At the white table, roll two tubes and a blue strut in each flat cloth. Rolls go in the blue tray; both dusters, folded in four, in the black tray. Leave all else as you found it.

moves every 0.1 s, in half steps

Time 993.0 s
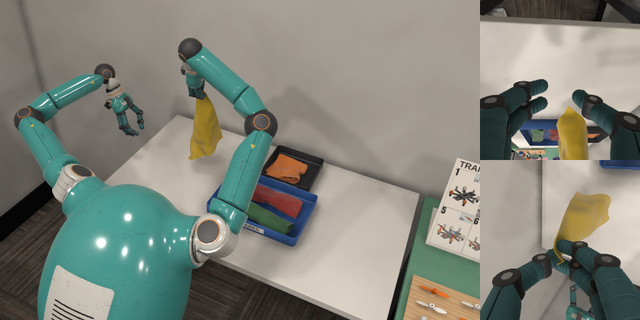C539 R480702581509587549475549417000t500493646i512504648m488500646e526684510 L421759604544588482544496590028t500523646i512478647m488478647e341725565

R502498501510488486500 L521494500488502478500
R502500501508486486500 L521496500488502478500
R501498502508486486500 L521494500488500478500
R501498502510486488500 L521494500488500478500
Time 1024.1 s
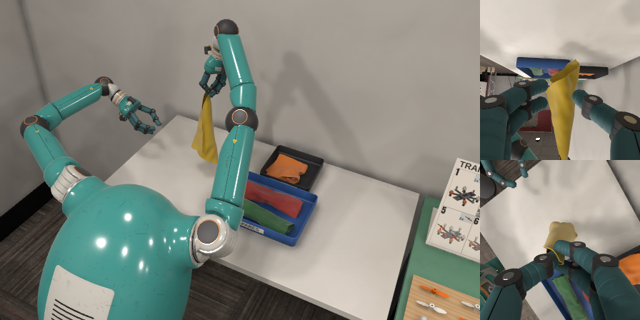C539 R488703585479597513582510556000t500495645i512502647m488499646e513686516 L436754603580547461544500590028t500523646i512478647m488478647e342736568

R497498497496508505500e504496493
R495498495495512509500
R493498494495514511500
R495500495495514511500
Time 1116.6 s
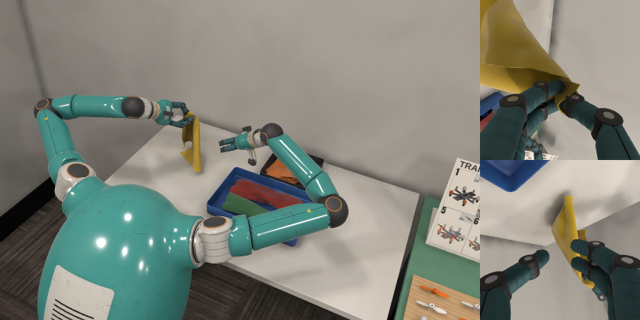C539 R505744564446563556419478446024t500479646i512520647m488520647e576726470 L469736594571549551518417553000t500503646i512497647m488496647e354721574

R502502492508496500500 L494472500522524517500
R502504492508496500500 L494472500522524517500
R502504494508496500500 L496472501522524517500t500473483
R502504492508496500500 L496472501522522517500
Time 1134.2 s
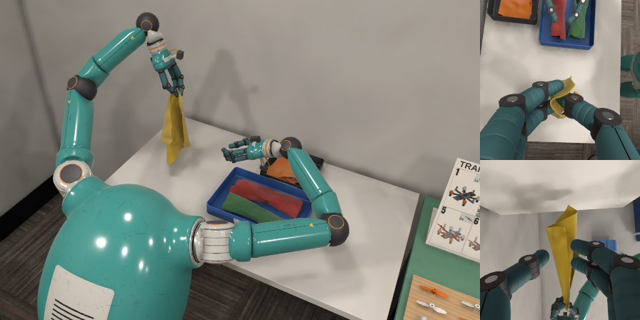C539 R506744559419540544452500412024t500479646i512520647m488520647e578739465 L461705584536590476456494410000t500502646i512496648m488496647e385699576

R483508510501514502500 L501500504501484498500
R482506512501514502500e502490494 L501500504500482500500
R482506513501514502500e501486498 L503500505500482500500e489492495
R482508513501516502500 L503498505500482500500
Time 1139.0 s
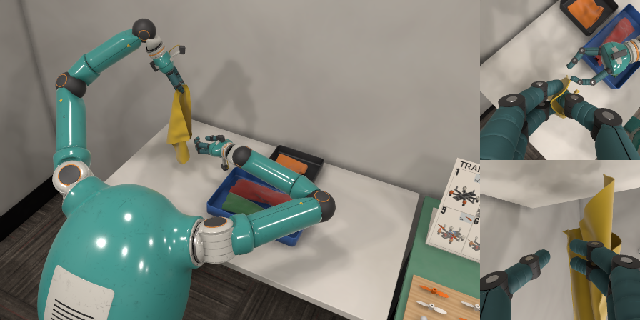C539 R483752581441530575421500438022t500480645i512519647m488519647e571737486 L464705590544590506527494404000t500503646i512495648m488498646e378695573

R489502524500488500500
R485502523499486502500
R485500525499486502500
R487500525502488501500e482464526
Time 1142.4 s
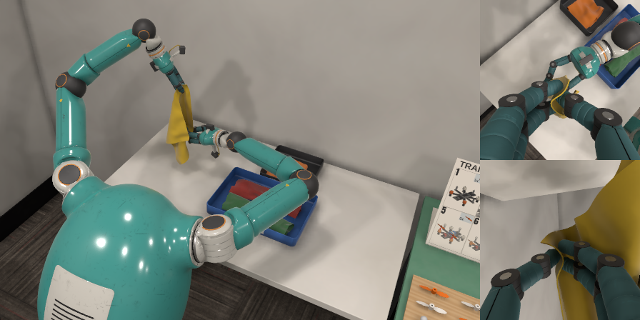C539 R469752595427528562436500424000t500492646i512506648m488505648e561732503 L464705590544590506527494404000t500503646i512495648m488498646e378695573

Rt500506499i500494499
Rt500508497i500493497m500493497
Rt500517491i500485493m500484493
Rt500526484i500478488m500477488
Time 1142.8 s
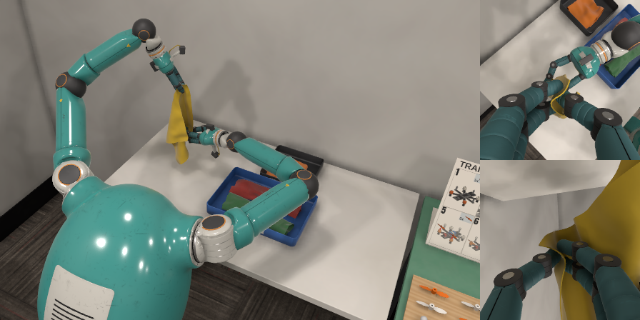C539 R469752595427528562436500424000t500493647i512504648m488504648e561732503 L464705590544590506527494404000t500503646i512495648m488498646e378695573

Rt500528483i500477487m500476487
Rt500527483
hold
hold
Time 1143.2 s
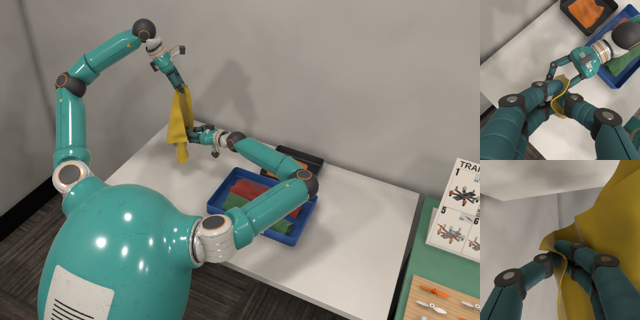C539 R469752595427528562436500424000t500494646i512502647m488502647e561732503 L464705590544590506527494404000t500503646i512495648m488498646e378695573

hold
hold
hold
hold
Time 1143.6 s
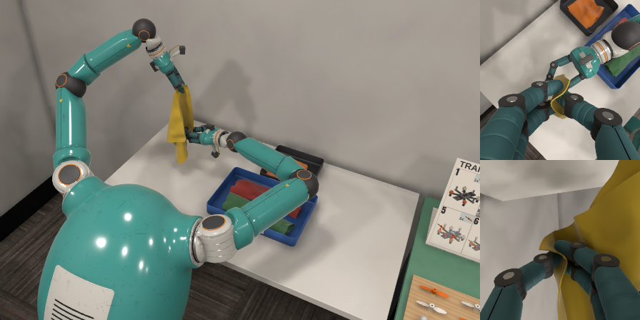C539 R469752595427528562436500424000t500494646i512502647m488502647e561732503 L464705590544590506527494404000t500503646i512495648m488498646e378695573

hold
hold
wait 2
Le507510506
Le513518512
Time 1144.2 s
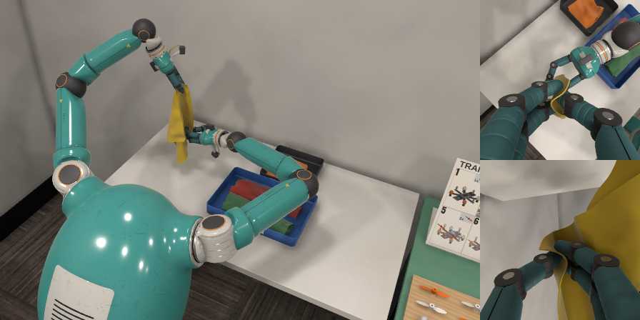C539 R469752595427528562436500424000t500494646i512502647m488502647e561732503 L464705590544590507527494404000t500503646i512495648m488498646e378696573

Le516524515
Le518526516
Le522528517
Le525526515
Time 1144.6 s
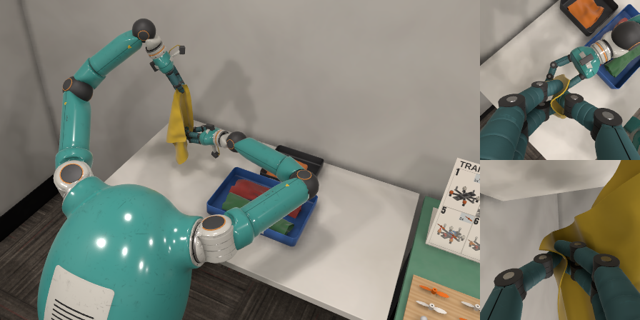C539 R469752595427528562436500424000t500494646i512502647m488502647e561732503 L464705590544590506527494404000t500503646i512495648m488498646e382701577

L498500499e521528514
R498500499501500498500
R499500498499500498500 L496500501
R499500496499500498500 L494500500501502498500
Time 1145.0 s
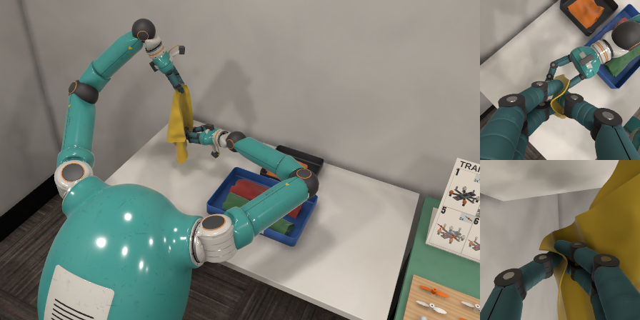C539 R469752595427529562435501424000t500494646i512502647m488502647e561731503 L464705590544590506527494404000t500503646i512495648m488498646e385705578

R501498496497500495500 L490500499499502496500
R500498494498500493500 L486500498500502494500
R498496491498500493500 L484500499500504494500
R498496491496498493500 L482500499500506492500
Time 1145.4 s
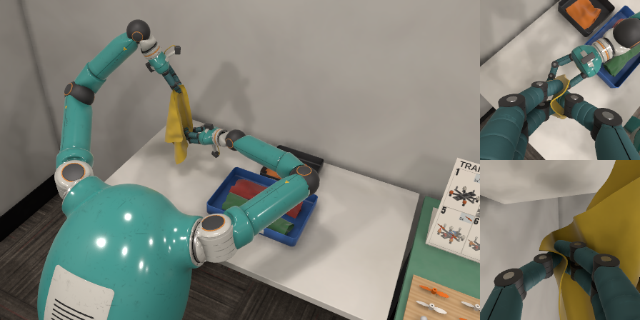C539 R469752593428533561435502424000t500494646i512502647m488502647e561727502 L461705590547588505525492403000t500503646i512495648m488498646e381707579

R498494491496498491500 L480500498500504492500
R499494489495500488500 L477500500499506489500
R498492487495500488500 L475500499499506489500
R498490485495500488500 L473502499499506489500
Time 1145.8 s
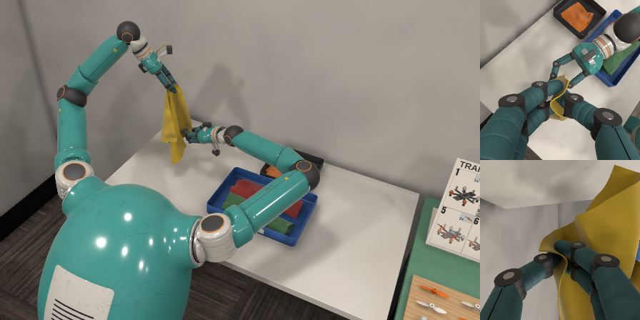C539 R469751591431541560436504423000t500495646i512501646m488502647e560722502 L457705590554584503520491402000t500502646i512496647m488498646e374710578

R498492485494500486500e492462498 L471502498499508487500
R496488484494500486500e490462499 L469502499500508485500
R494486484494498486500e490462497 L465502498500508485500
R494486484494498484500e487464501 L465504498499510487500
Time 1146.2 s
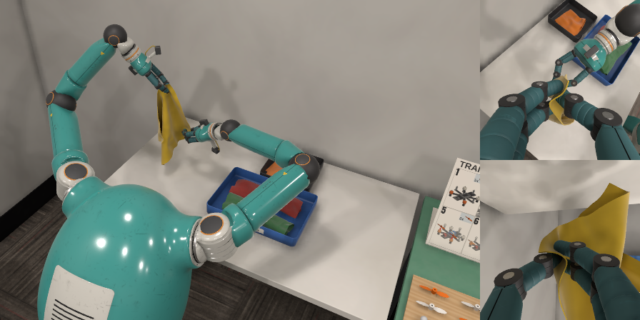C539 R468749588435550557437507423000t500495646i512501646m488502647e559714501 L450706589562578500513489402000t500502646i512496647m488498646e364715577

R494484484493500481500e487466501 L465504498498510485500
R493484481492500483500e485468502 L465506498498510485500
R491482481492500483500 L463506500501510484500
R490480483493500481500 L463506500501510484500
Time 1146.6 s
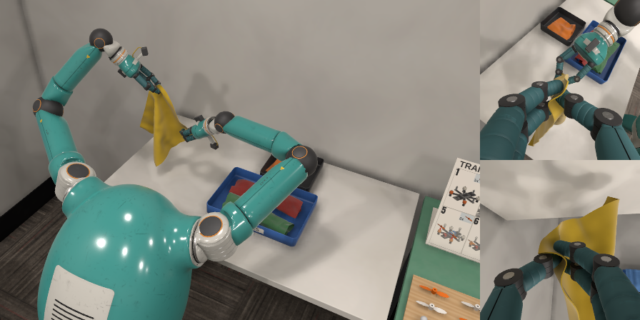C539 R467746584441559555438511422000t500495646i512501646m488502647e556707501 L444706589569572495506487401000t500502646i512496647m488498646e353719573

R488480482493500481500 L461506499499510483500
R488480482493500481500 L461508499499510483500
R488480482491498481500 L461508497499510483500e442504456
R486480484491498481500 L459510497499512483500e441498450
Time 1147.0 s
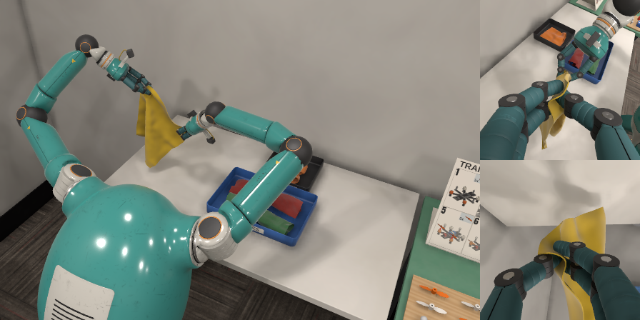C539 R465742580451571551441516421000t500495645i512501646m488502647e551700503 L434708589579561488496486401000t500502645i512496647m488498647e341722565

R484478483493500481500 L461510497501512484500e449498452
R485482485492500483500 L467510499500510485500
R487484488494500486500 L471508498499508487500e469494464
R487484488494500486500 L473510499499508487500e476506474
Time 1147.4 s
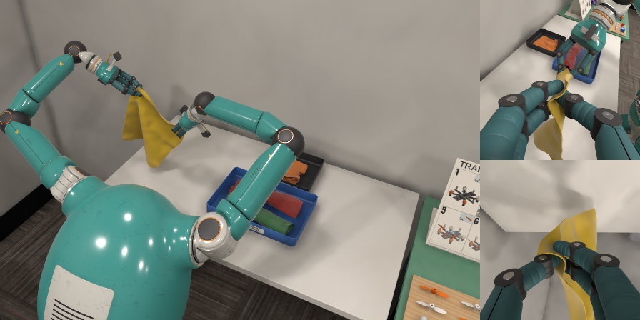C539 R462738577461579547443519420000t500495645i512500645m488502648e545694504 L427710588584551483487487402000t500502645i512496647m488497647e332721556

R485482487494500484500 L469512499500510485500e481528486
R480480488494500484500 L465514500498510485500e487556501
R479480488493500481500 L463516500498510485500
R477478487493498481500e458482517 L463518500499510483500
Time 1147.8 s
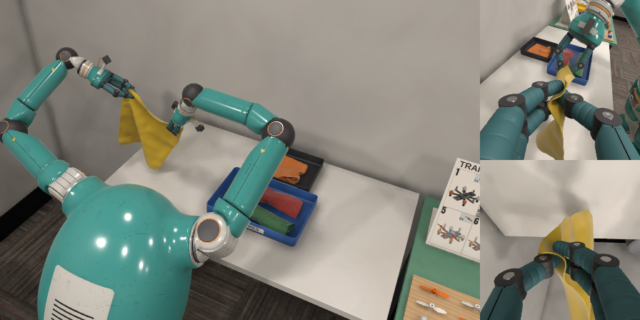C539 R459734574471586543445522419000t500495645i512500645m488502648e537687506 L420712588588542477480489403000t500502645i512496647m488497647e329731555

R475478487493498481500e458494523 L461518499501510484500
R476480489492500483500e457498525 L463520500500510485500
R474482490492500483500e453500526 L465518498498510485500
R474482490492500483500e451502526 L467518499498510485500
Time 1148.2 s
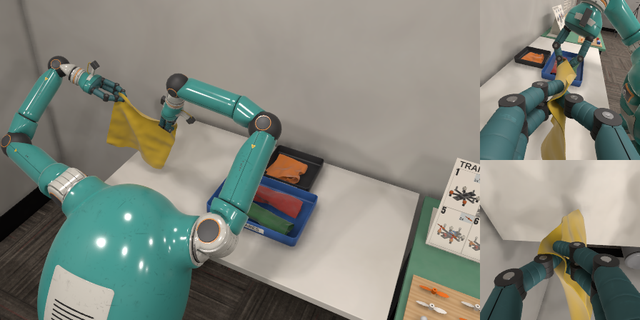C539 R453730571482591538449524417000t500495645i512500645m488502648e528687511 L412715588590531470472491404000t500502645i512496647m488497647e329744556

R474484490494500484500e450500523 L467520499500510485500
R473484492494500484500e449494517 L467518499500508485500
R473486494494500486500e446492514 L470518498499508487500
R473488494494500486500e449494510 L473518499499508487500
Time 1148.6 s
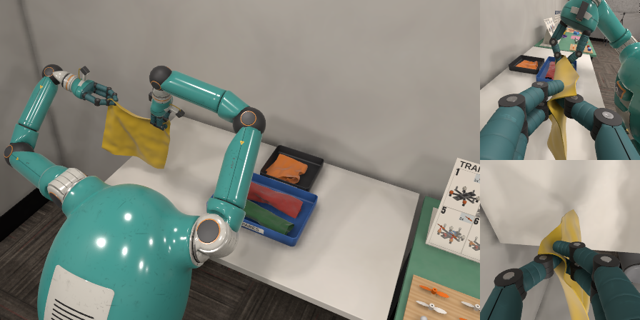C539 R448726569492594533452526416000t500495645i512500645m488502648e517686515 L405719587591521465465494406000t500502645i512496647m488497647e329754554

R476488495496500486500e451498511 L475516499499508487500
R476488495497500489500e454498510 L475516499499508489500
R478492496497500489500 L477516500500506492500
R479492494496500491500i500482490 L482514499500506492500
